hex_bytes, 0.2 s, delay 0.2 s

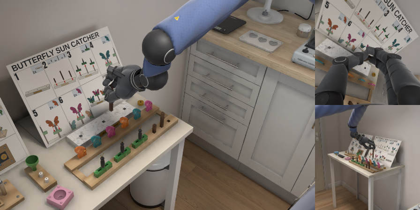R -124 654 893, -54 59 60, 32 -51 80, 0, tips 0 -9 175, 15 5 176, -15 14 178. Base. Camera 844, 4 63 78, 100 -6 0

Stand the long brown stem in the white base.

7C478C88B800800800FFF800800800800800800800800800800800800
